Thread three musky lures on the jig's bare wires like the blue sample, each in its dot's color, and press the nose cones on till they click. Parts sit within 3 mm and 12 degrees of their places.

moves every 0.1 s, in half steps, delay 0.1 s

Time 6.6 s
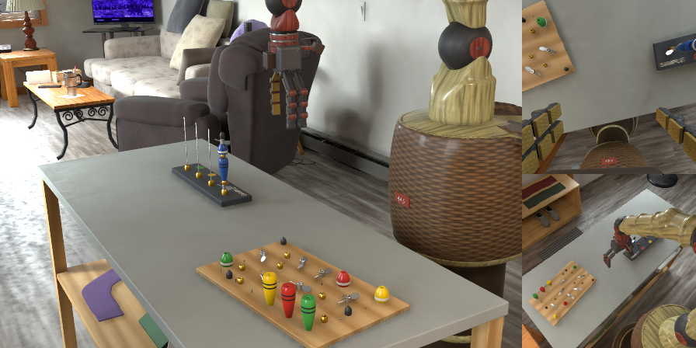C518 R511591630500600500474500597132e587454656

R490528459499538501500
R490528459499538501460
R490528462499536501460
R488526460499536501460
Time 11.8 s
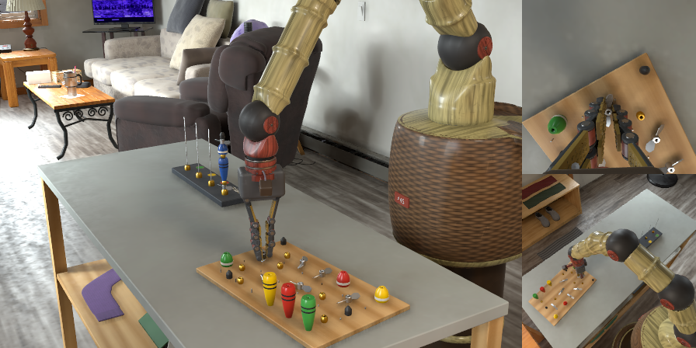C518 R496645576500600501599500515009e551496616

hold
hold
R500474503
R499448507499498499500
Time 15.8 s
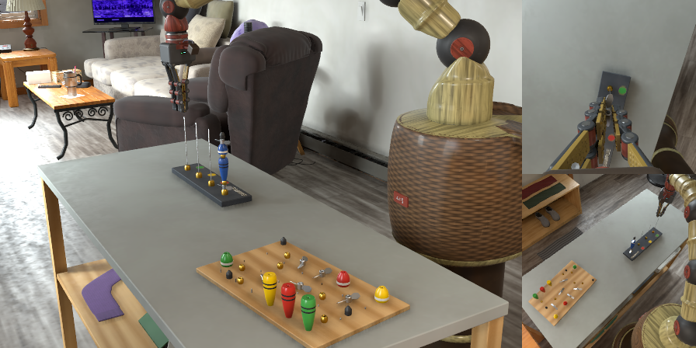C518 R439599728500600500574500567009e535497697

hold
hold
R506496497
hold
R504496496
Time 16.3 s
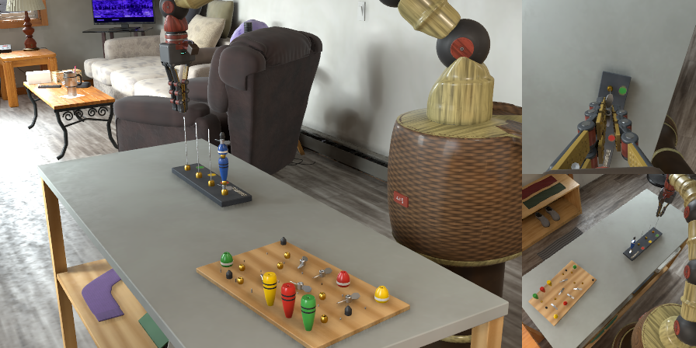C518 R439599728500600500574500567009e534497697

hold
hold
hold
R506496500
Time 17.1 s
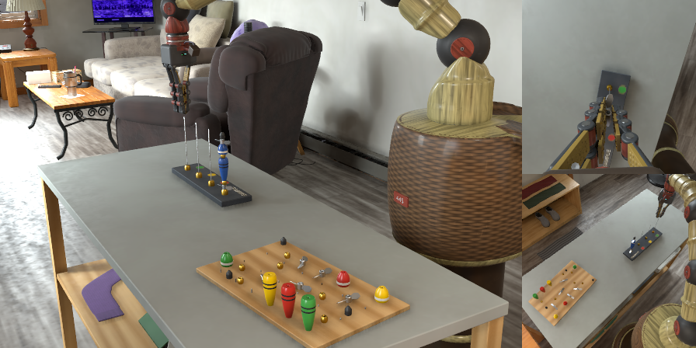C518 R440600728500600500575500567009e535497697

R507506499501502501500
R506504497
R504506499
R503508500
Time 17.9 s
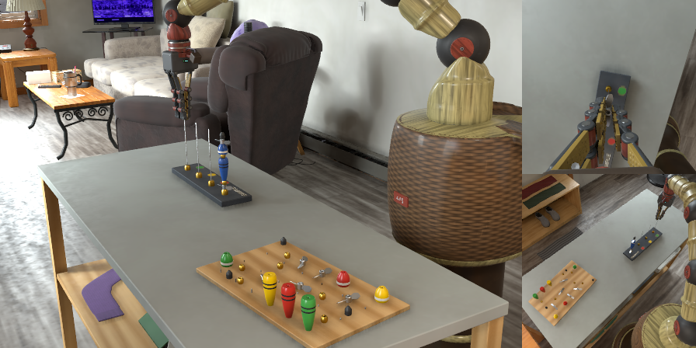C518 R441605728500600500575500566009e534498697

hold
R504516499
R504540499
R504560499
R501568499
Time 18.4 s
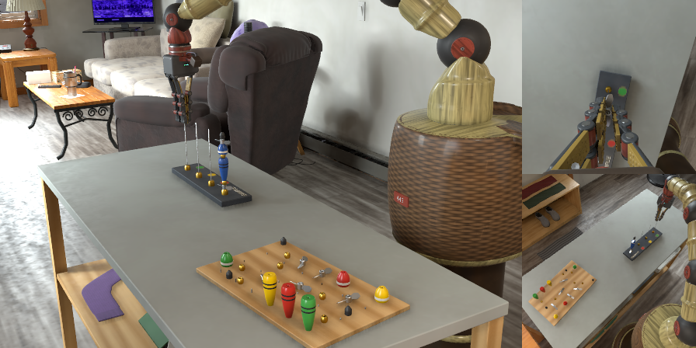C518 R441609728500600500575500566009e533500698

R504570499
R504568499
R504564499
R504558499
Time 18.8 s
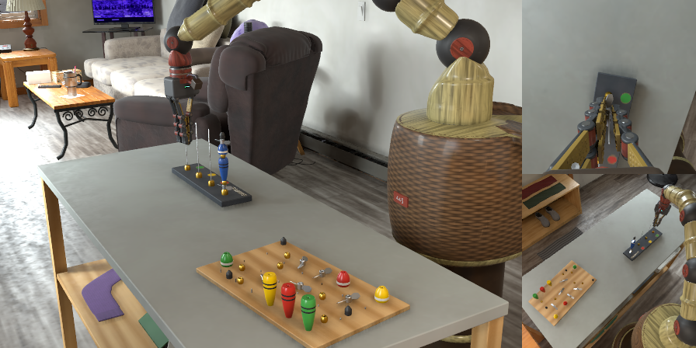C518 R441625728500600500575500566009e530508699

R504546499
R504530499500500500511
R504512499
hold
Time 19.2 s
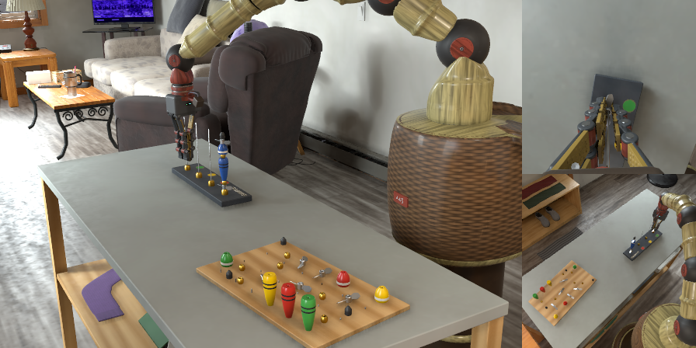C518 R441636728500600500575500566009e528514700

hold
hold
R501496499
hold
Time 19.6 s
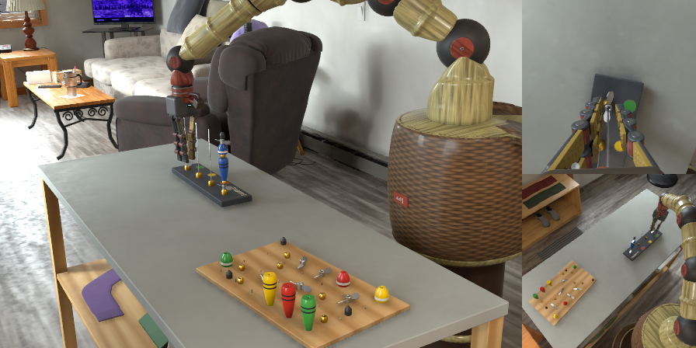C518 R441636728500600500575500566020e527514700

hold
hold
R504472499
R503444500
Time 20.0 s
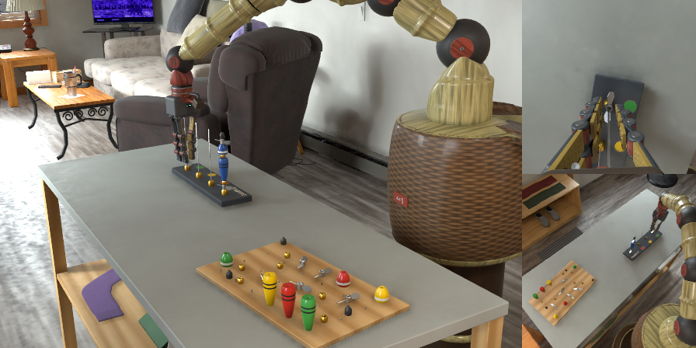C518 R441636728501600500575500566020e527515700

R500414500
R504398499
R504390499
R503390497500500500504
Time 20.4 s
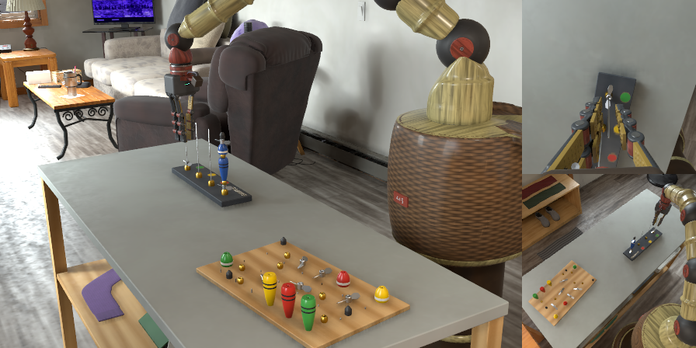C518 R441618728500600500575500566020e531505698

R504402490
R510416479499502499500
R522440449
R533458421500504500500
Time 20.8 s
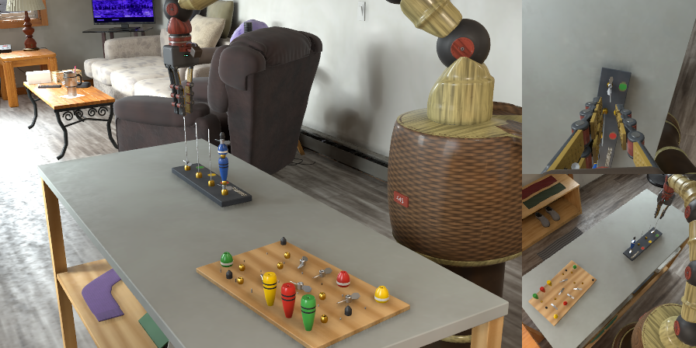C518 R442599725500600500576500565020e536495696

R540472402
R542480398501504499500
R543492396500504497500
R542498398499504499500
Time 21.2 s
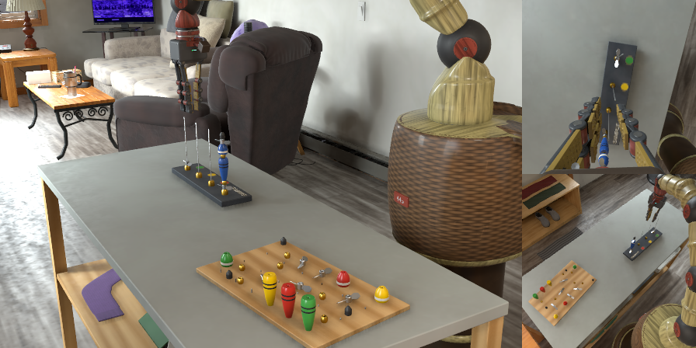C518 R450594704500600501578500563024e543483685

R542502398499504499500
R542500398
R543502396497504500500
R543504396497504500500
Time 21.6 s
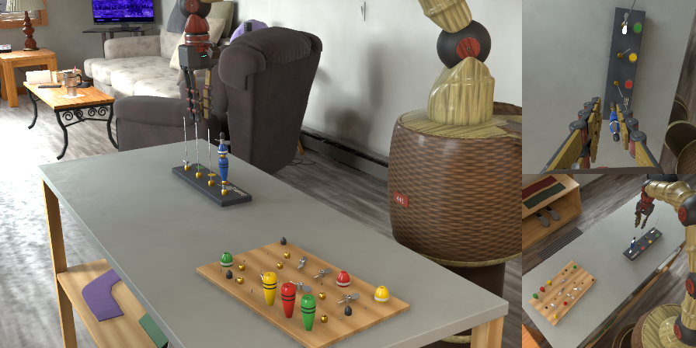C518 R459595682500600501579500561024e550476675

R543508396499504499500
R542508398500504500500
R542508398500504500500
R542508398499504499500
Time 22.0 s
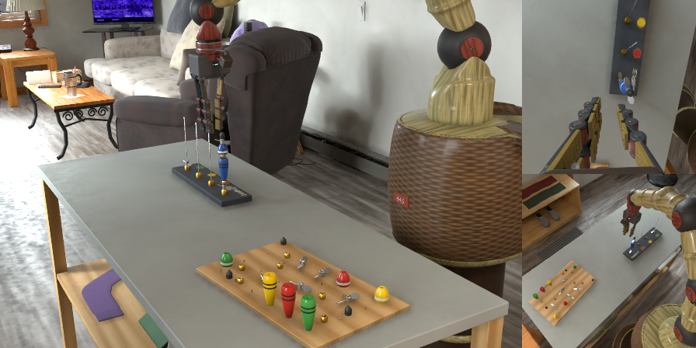C518 R467598659500600501581500558024e555472665

R542510398
R543512399497504500500
R543514399
R542512398499504499500
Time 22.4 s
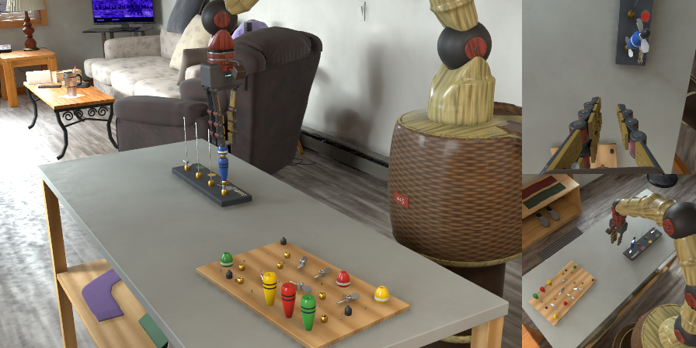C518 R476601637500600501583500556024e559470655

R540514399499504499500
R540516399499504501500
R542520401499504501500
R540520402
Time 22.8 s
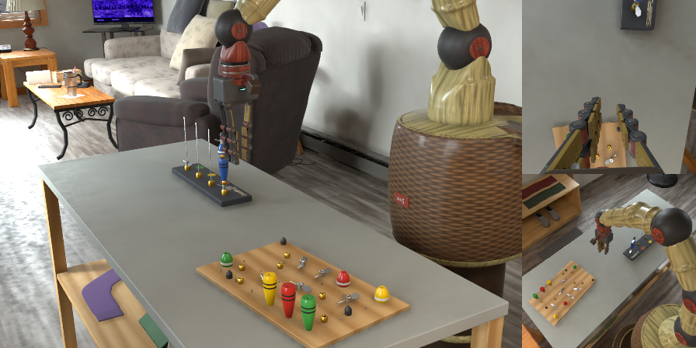C518 R485605615500600501584500554024e562471645

R539524404497504500500
R539526404
R540530405499504499500
R539534406
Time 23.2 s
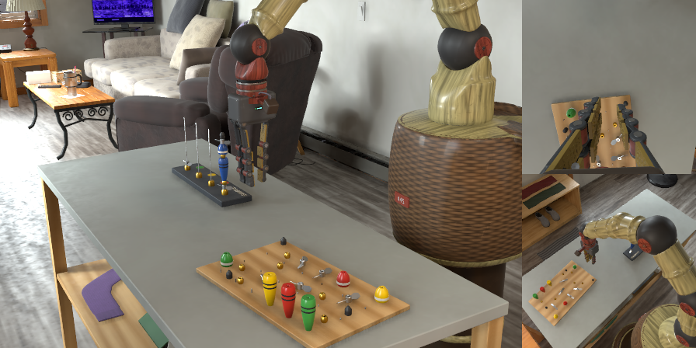C518 R493611593500600501586500551024e563474634

R536542409497504500500
R535546413497504500500
R533556423497504500500
R528562432497504500500
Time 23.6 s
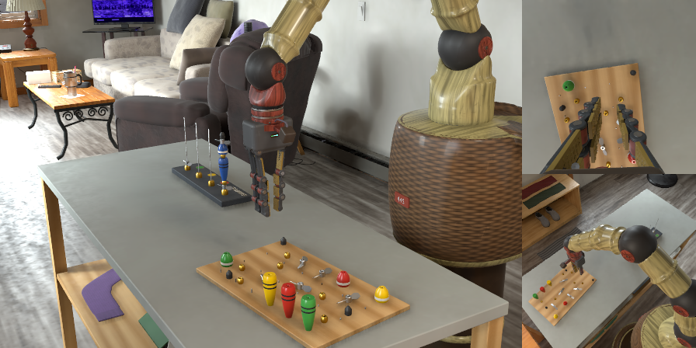C518 R501621573500600501587499549024e563480622

R521562453
R513556473497502500500
R506542489
R503526497
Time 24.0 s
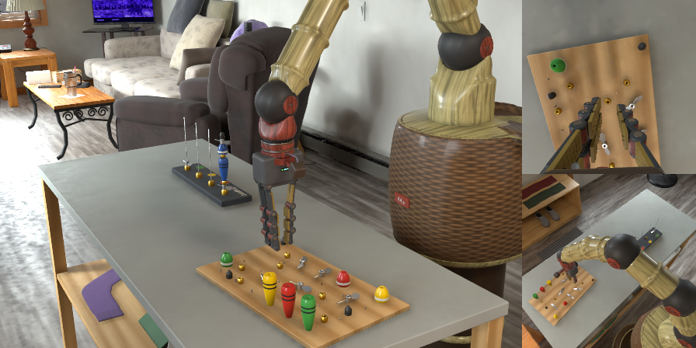C518 R505634563501600501588499547024e561490612

R503510503499500501500
hold
hold
hold
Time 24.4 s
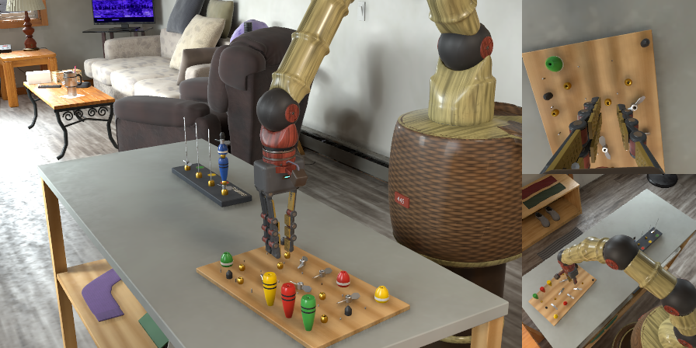C518 R505637563500600500588500547024e560492611

R500498503
hold
hold
R497496506
hold
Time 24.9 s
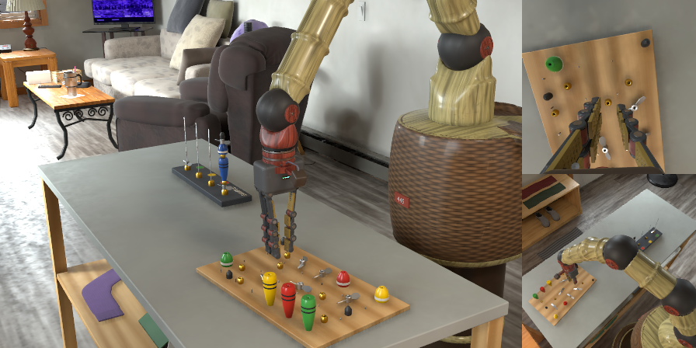C518 R505637563500600500588500547024e560492611

hold
hold
R503516503
R503536503
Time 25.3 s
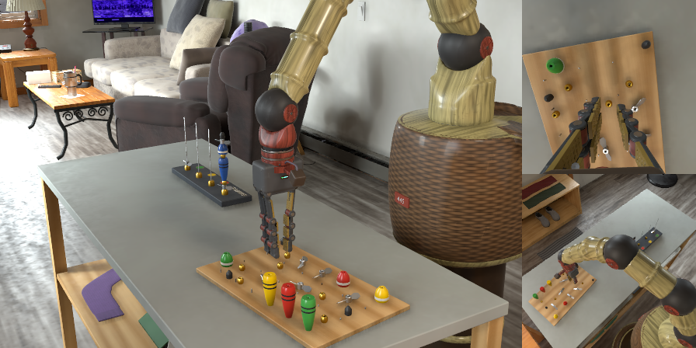C518 R504637564500600500588500547024e559492611

R503540503
R500528500
R500512503
hold
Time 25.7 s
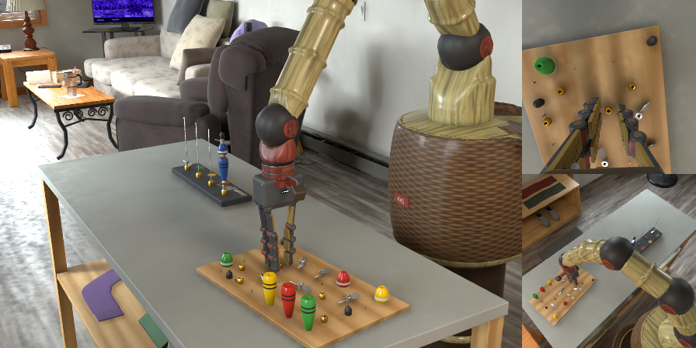C518 R504645563500600500588500547024e557497609

hold
R501496501500500500476
hold
hold
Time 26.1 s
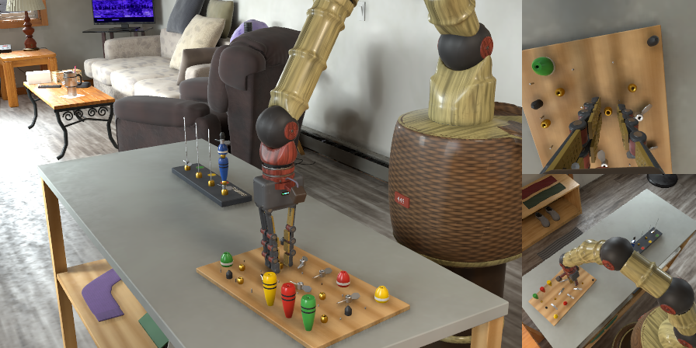C518 R504646564500600500588500547024e557498609

hold
hold
hold
hold
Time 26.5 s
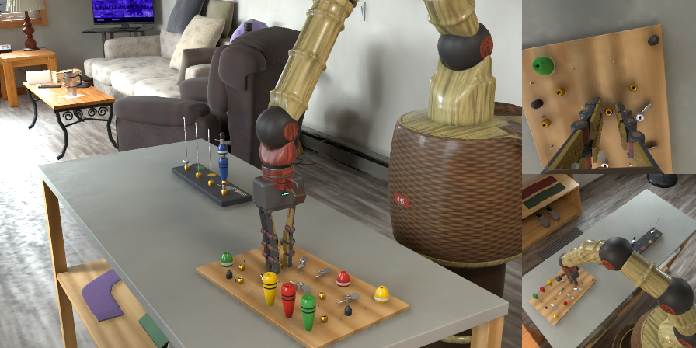C518 R504646563500600500588500547017e557498609

hold
hold
hold
hold
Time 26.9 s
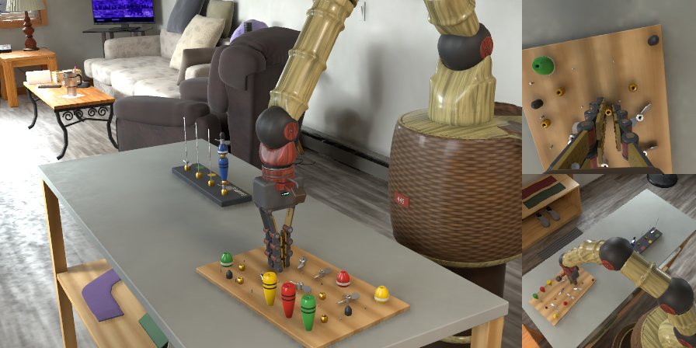C518 R504646563500600500588500547009e557498609

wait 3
R503496503
hold
Re490500493
hold
hold
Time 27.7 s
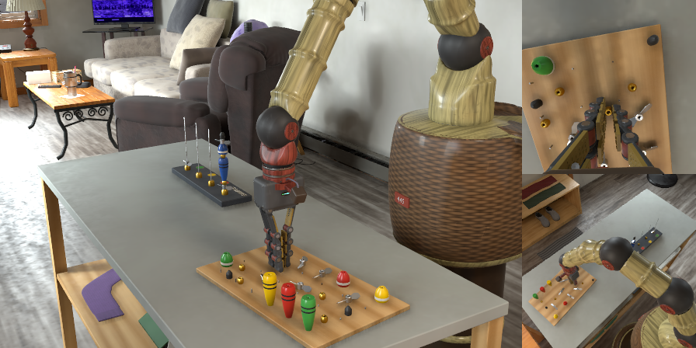C518 R505646564500600500588500547009e557497609

R500472503
R500448506
R496422516499498501500
R493412530
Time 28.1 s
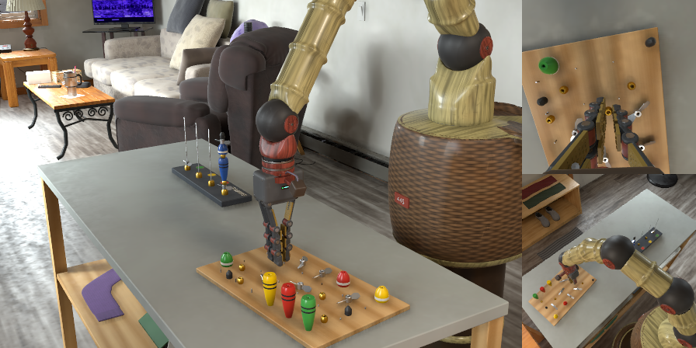C518 R504641564500600500588500547009e558494610

R482408547501498499500
R475418565501498499500
R468430578501498499500
R467438585501498499500
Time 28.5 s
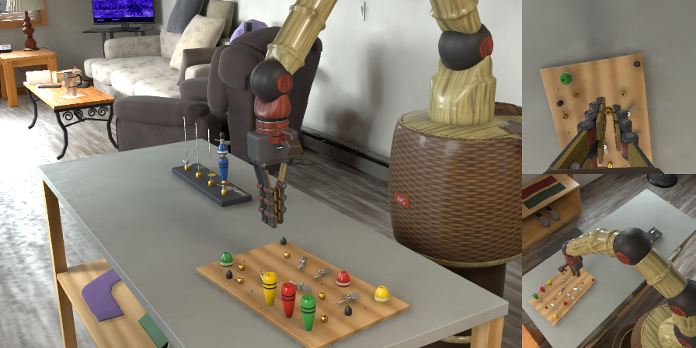C518 R501623573499600500587501549009e562482620

R467448591501498499500
R465456595
R464462599501498499500
R462466601501496501500
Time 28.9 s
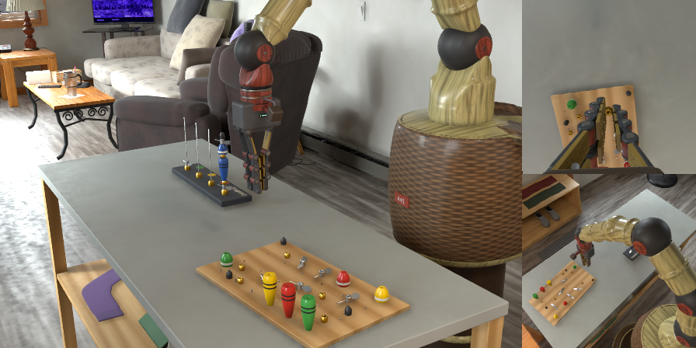C518 R494612592500600499587500550009e563474632

R462472601
R464474599503498500500
R462476601501498499500
R462478601
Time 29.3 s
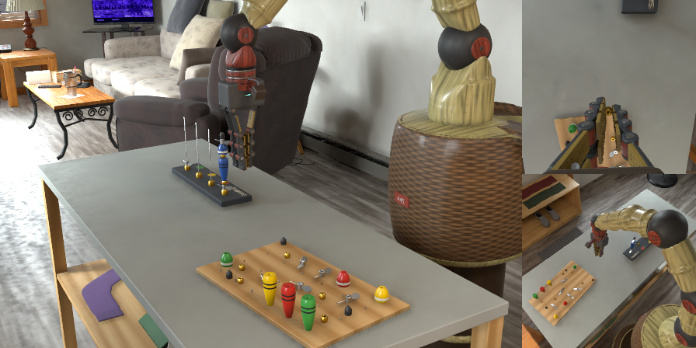C518 R485605613500600499586500552009e562471643

R461480602501498501500
R462482601501496501500
R462484601
R462486601
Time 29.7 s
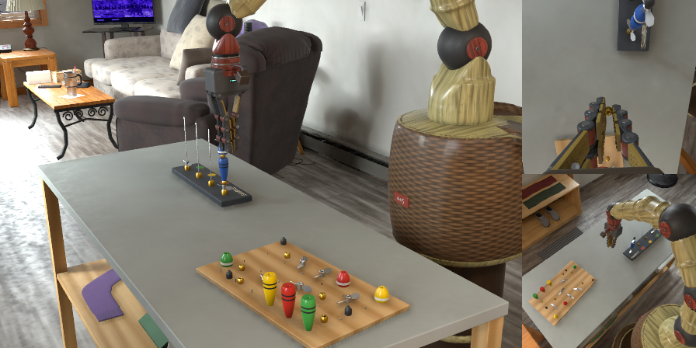C518 R477602634500600499585500553009e559470653

R462488601503498500500
R464488599503496500500
R464488599
R464488599501498501500
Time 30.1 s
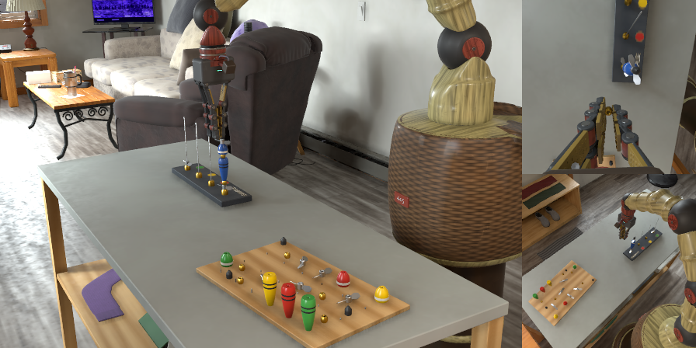C518 R468599656501600500584500555009e555472663

R464488599
R464490599501498501500
R464490599501498501500
R464490599501498501500
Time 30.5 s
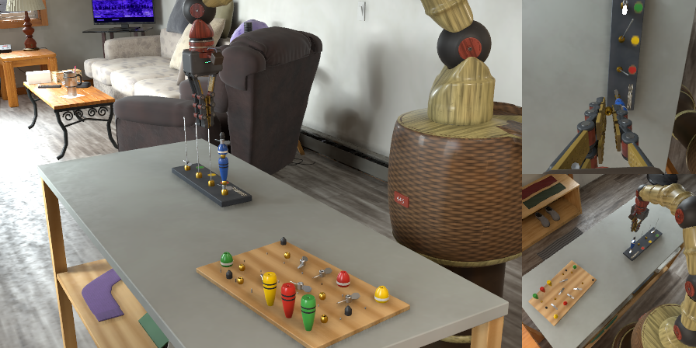C518 R460598678500600499583500556009e550475673

R464492596501498501500
R464492596501496501500
R465492598
R465494598501498501500
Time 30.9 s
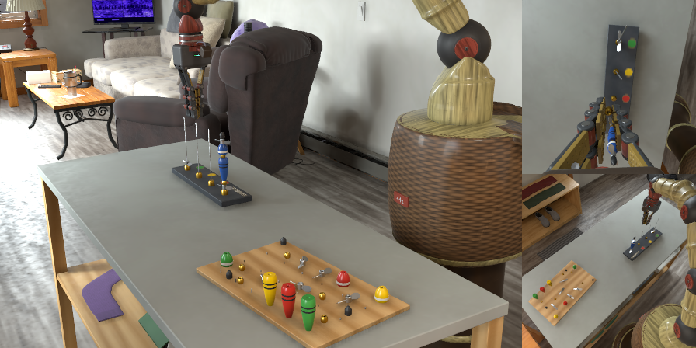C518 R451596700500600499582500558009e544482683

R465498595501498501500
R469502588
R475504574501498501500
R481506557
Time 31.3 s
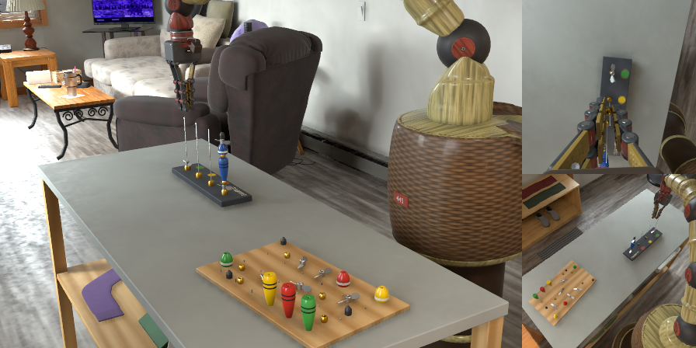C518 R443597720501600499581500559009e538491693

R488510535
R494510520
R499504507
hold
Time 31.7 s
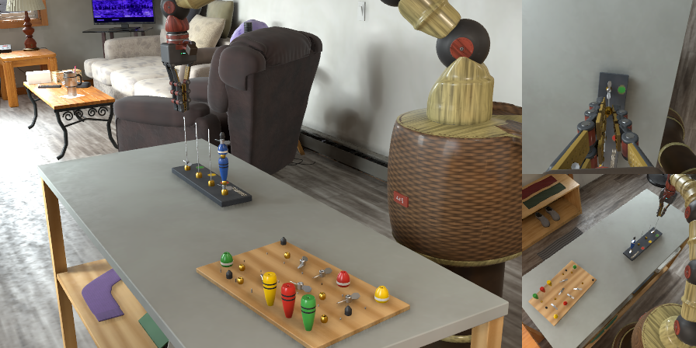C518 R440599730500600499580500559009e535497698

hold
hold
hold
R506496497
R506496494
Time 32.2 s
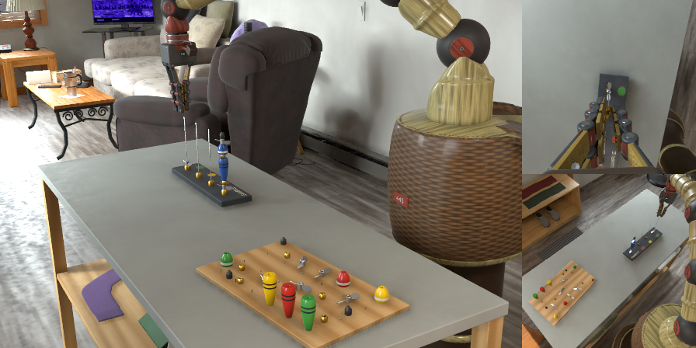C518 R439600730500600500580500559009e535498698

hold
hold
hold
R504498499
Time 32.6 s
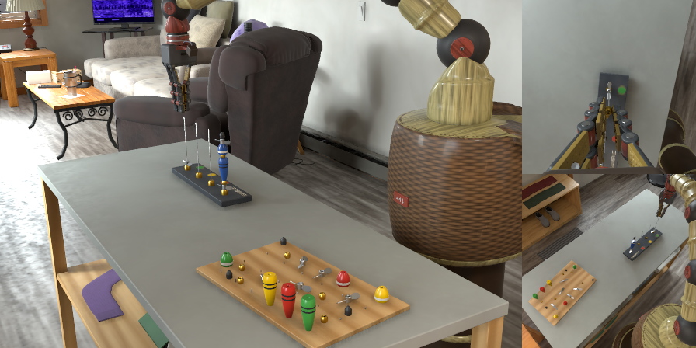C518 R440600729500600500580500559009e535497698

R506502494
R507504493
R507504493
R507504493
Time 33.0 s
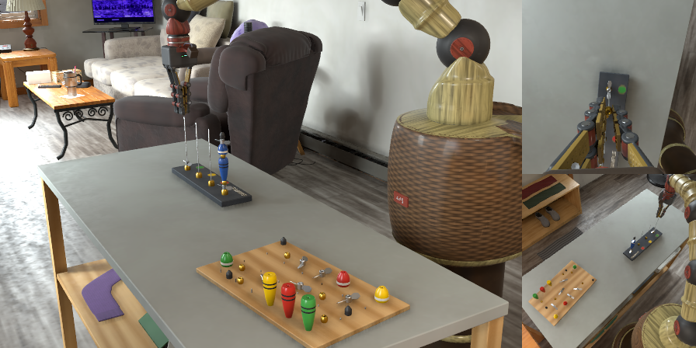C518 R440601729500600500580500559009e535497697

R506506494
R504506499
R503508500
R503508500
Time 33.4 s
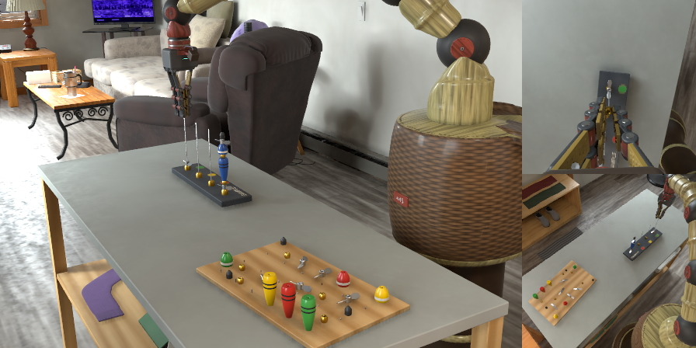C518 R441603728500600500580500559009e535497697

hold
R504498499
hold
hold
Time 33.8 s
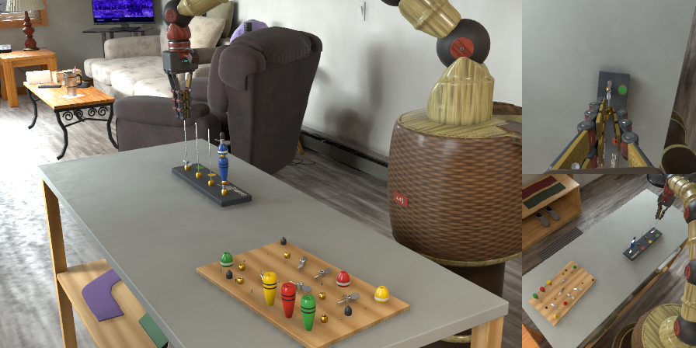C518 R441605728500600500580500559009e534498697

R501516499
R501540499
R503562497
R504566499
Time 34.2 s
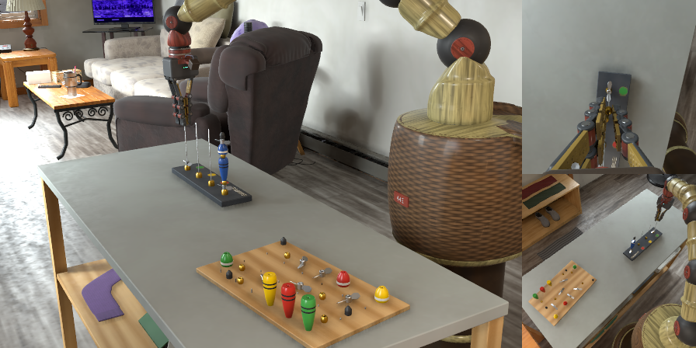C518 R441611728500600499580500559009e533501698

R503568497
R504568499
R504564499
R504558499
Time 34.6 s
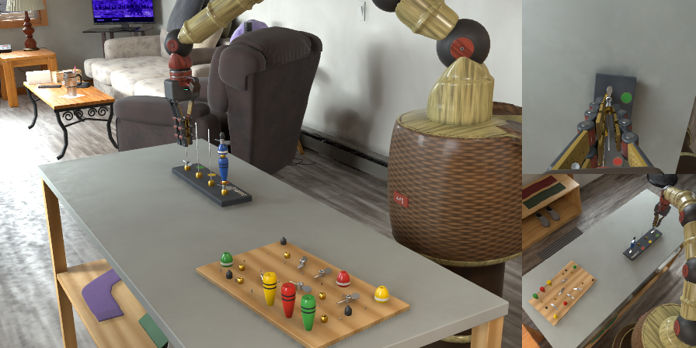C518 R441627728501600500580500559009e530508699

R503544500
R504530499501500501512
R504512499
hold
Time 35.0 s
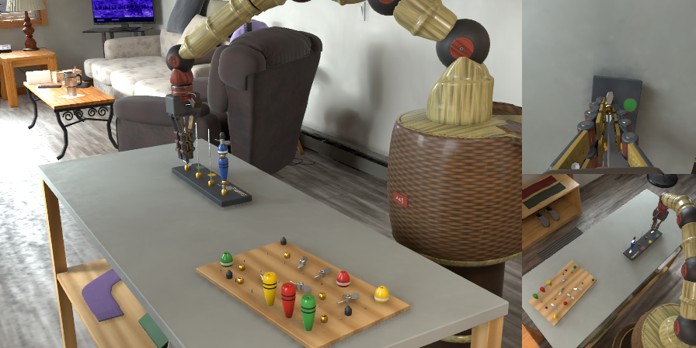C518 R441636728500600500580500559009e528514700

hold
hold
R501496499
hold
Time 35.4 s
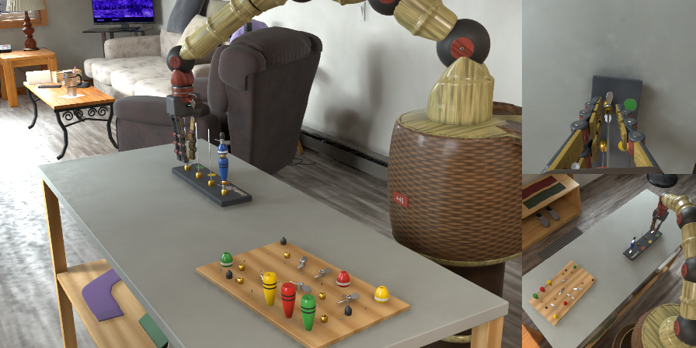C518 R441636728500600500580500559021e528514699

hold
hold
R504474499
R503448500
R503418500
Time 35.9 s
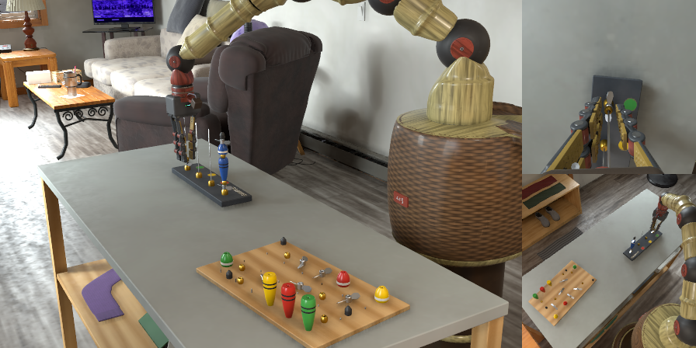C518 R441635728500600500580500559021e528513699

R504402499
R501392499
R501394499499500499516
R503404494
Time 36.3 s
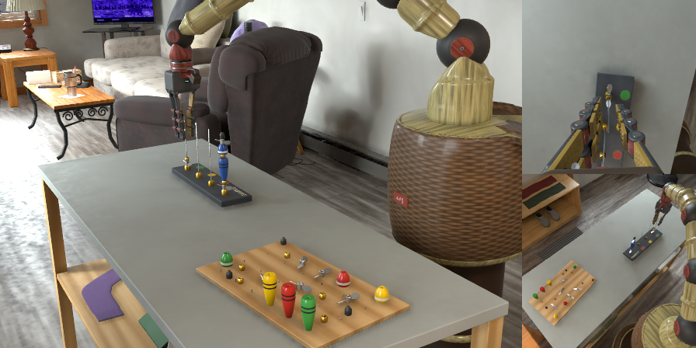C518 R441616728499600500580500559021e532503698

R507420484
R517442455
R525460426
R533474406
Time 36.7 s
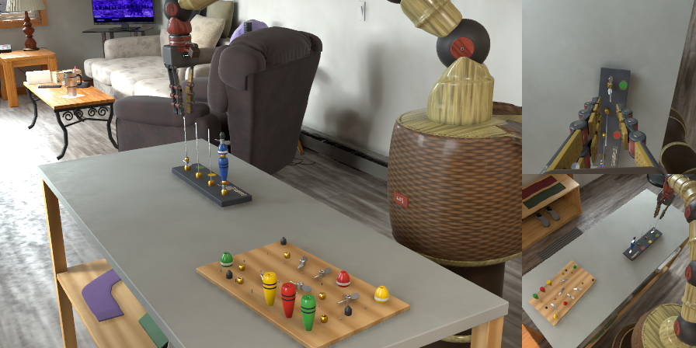C518 R442599724500600500580501559026e537493695

R538482399
R536488398
R536494398
R535498399
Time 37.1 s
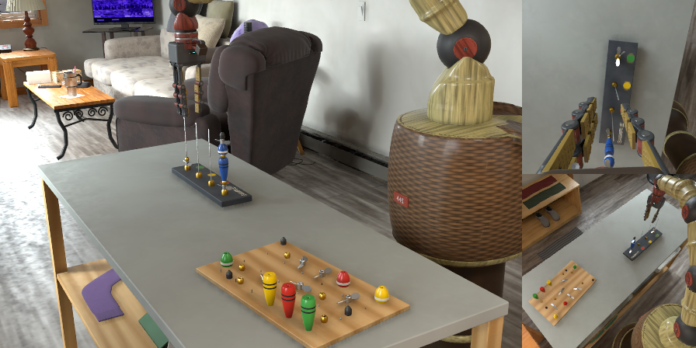C518 R449596703499600500580500559037e543483684

R536498398
R536498398
R536500398
R538502399
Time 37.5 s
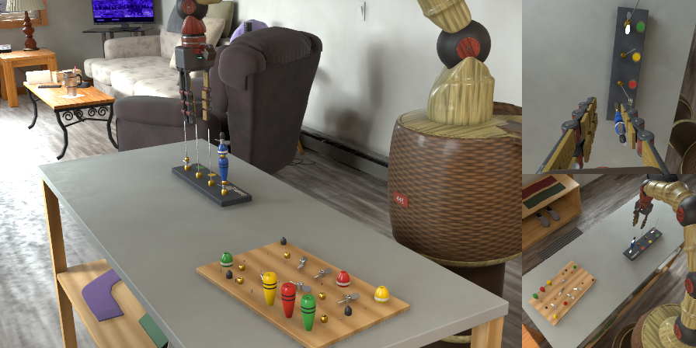C518 R456596681500600500580500559037e549477673

R536502398
R536504398
R536506398
R536506398
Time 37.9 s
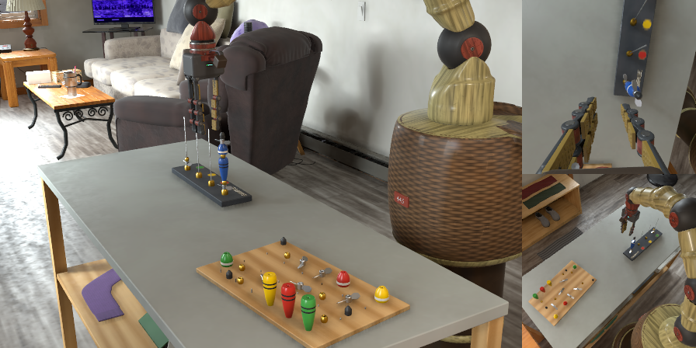C518 R463598659500600500581500559037e553474664

R536504398
R538506399
R538506399
R538508399
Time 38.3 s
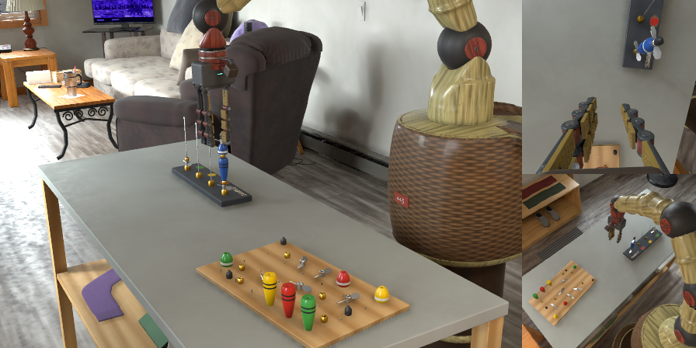C518 R471600636500600500580500559037e557472654

R535506399
R533508401
R533508401
R536510401
